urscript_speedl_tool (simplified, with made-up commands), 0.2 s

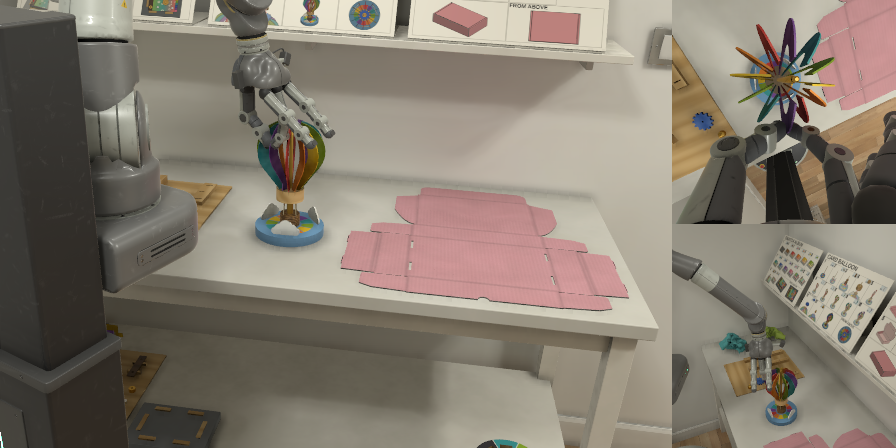R -113 434 1376, 18 98 3, 81 -13 -57, 0, tips 0 -8 174, 30 124 156, 0 12 176, -30 126 156. Base. Camera 666, 2 41 91, 100 -5 0

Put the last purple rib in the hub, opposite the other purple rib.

speedl(in_tool([0.001, -0.009, 0.005, -0.06, 0.10, 0.00]), a=5)
rq_move(255)
set_thumb([0.000, 0.000, 0.000])
set_index([0.000, 0.000, 0.000])
set_middle([0.000, 0.000, 0.000])
set_ring([0.000, 0.000, 0.000])
set_base([0.000, 0.000, 0.00])
